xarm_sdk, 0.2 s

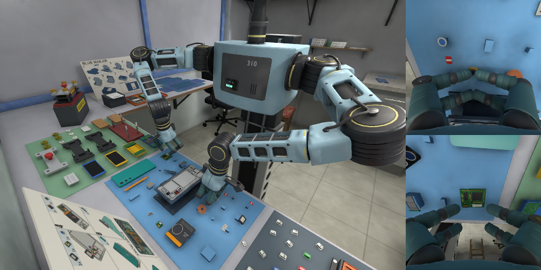R 327 -204 16, -14 0 -99, 6 -100 -1, 37, tips 19 -27 111, 19 26 111, -19 26 111, -19 -26 111. L 382 85 0, 1 -14 -99, 99 10 0, 3, tips 19 9 110, 19 -10 110, -19 -6 107, -19 6 107. Base. Camera 725 354 506, -64 -57 -52, -67 74 0
right.set_servo_cartesian([326.9, -203.6, 15.8, -179.7, 7.9, 3.3])
right.set_gripper_position(280)
right.move_thumb(18.6, -26.5, 110.9)
right.move_index(18.6, 26.4, 110.8)
right.move_middle(-18.6, 26.5, 110.8)
right.move_ring(-18.6, -26.4, 110.8)
left.set_servo_cartesian([382.5, 85.4, 0.2, -179.8, 8.3, 95.8])
left.set_gripper_position(26)
left.move_thumb(18.6, 9.4, 109.6)
left.move_index(18.6, -10.3, 109.7)
left.move_middle(-18.6, -5.8, 107.1)
left.move_ring(-18.6, 5.8, 107.2)
base.move(0.0, 0.0, 0.0)

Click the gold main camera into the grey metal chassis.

right.set_servo_cartesian([326.7, -203.7, 15.9, -179.7, 7.9, 3.3])
right.set_gripper_position(277)
right.move_thumb(18.6, -26.7, 110.9)
right.move_index(18.6, 26.4, 110.7)
right.move_middle(-18.6, 26.4, 110.7)
right.move_ring(-18.6, -26.4, 110.7)
left.set_servo_cartesian([383.0, 84.2, 12.8, -179.7, 8.2, 94.9])
left.set_gripper_position(4)
left.move_thumb(18.6, 4.1, 105.6)
left.move_index(18.6, -0.6, 102.8)
left.move_middle(-18.6, -1.0, 103.6)
left.move_ring(-18.6, 1.1, 103.6)
base.move(-0.1, 0.2, 0.0)
